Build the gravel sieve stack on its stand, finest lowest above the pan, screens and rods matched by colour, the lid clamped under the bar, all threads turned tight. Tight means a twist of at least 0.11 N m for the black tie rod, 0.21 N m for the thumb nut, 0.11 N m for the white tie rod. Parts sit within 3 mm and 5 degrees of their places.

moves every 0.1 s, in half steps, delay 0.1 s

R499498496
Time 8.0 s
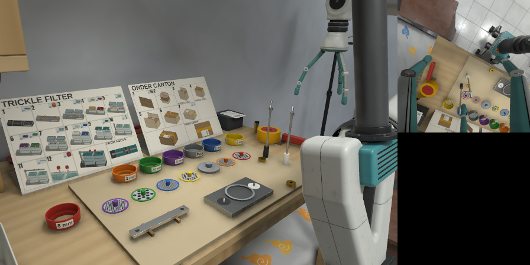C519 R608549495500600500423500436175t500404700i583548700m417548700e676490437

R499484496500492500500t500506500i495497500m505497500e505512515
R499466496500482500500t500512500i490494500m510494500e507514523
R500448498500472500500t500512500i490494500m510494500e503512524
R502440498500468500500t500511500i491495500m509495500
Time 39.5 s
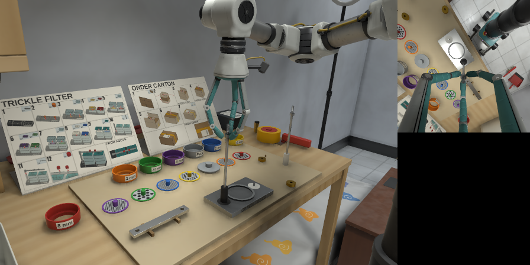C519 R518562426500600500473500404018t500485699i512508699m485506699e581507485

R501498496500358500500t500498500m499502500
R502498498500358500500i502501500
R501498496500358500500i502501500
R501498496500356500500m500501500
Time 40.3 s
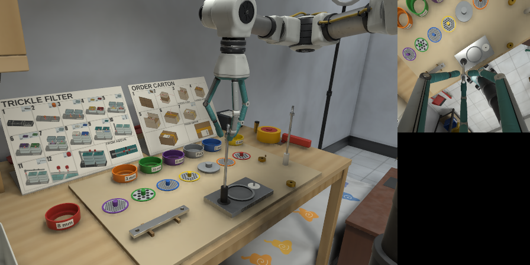C519 R518562426500600500596500474023t500483699i516510699m484509699e581499487

R499496496500356500500
R501498496500356500500
R501496496500358500500
R502498498500358500500
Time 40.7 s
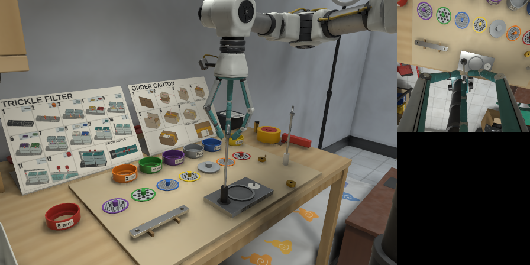C519 R518562426500600500587500550023t500483699i516510699m484509699e581496487

R502498498500358500500
R502498498500356500500
R502498498500356500500
R501498496500358500500
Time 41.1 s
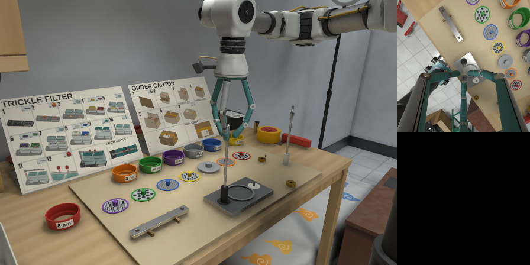C519 R518562426500600500525500597023t500483699i516510699m484509699e581495488

R501498496500358500500
R501498496500358500500
R499498496500356500500e508486507
R500498498500356500500
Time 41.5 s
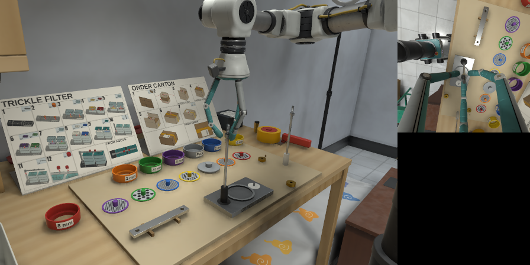C519 R518562426500600500449500586023t500483699i516510699m484509699e581494488

R500498498500358500500
R502498498500358500500
R502498498500358500500t500503500i497498500m504498500
R501498496500356500500
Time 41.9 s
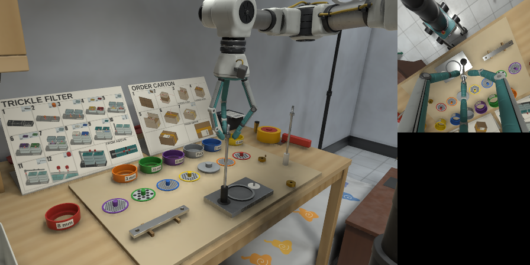C519 R518562426500600500403500525023t500483699i516509699m484509699e581492488

R501498496500378500500t500503500i497498500
R499498496500422500500t500503500i497498500m503498500
R500498498500482500500t500503500i497498500m503498500
R502498498500550500500t500501500i497498499m504498499
